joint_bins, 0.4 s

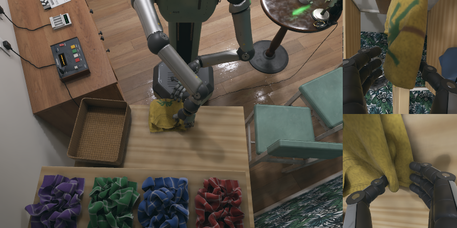R joints 95 -14 -126 42 -76 24 65, 634 -15 779, 1 -18 -98, 15 97 -17, 35, tips 0 -27 145, 23 25 147, 0 25 147, -23 24 146. L joints 30 24 -105 101 68 -23 26, 489 -51 743, 90 -43 -9, -8 4 -100, 66, tips 0 43 145, 23 -41 147, 0 -41 146, -23 -41 147. Torso joints 633. Base. Camera 1088 -35 2008, -38 -3 -93, -2 100 -3

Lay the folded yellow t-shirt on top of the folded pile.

128 129 133 129 131 128 129 70 128 128 128 128 128 128 128 128 128 128 128 128 128 128 128 128 128 128 128 135 128 128 128 128 128 128 128 128 128 128 128 128 128 128 128 128
